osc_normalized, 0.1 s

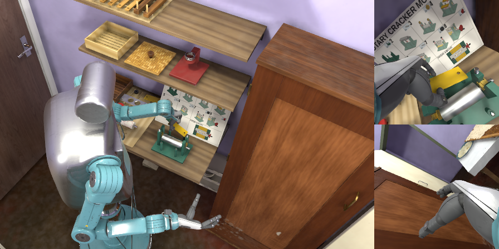R 396 -348 312, 86 48 14, 50 -81 -31, 96, tips 15 -12 123, 21 106 124, 4 106 125. L 442 220 136, -2 -18 -98, -70 -70 14, 25, tips 16 -20 107, 17 -73 108, 6 -46 63. Base. Camera 44 -839 1534, 26 58 -77, 95 -31 8

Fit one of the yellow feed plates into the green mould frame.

[0.000, 0.000, 0.000, 0.000, 0.000, 0.000, -1.00, 0.000, 0.000, 0.000, 0.000, 0.000, 0.000, 0.000, 0.000, 0.000, -0.005, -0.001, -0.031, -0.048, -0.063, 0.002, 0.81, 0.000, 0.000, 0.000, 0.000, 0.000, 0.000, 0.000, 0.000, 0.000, 0.000, 0.000, 0.000]
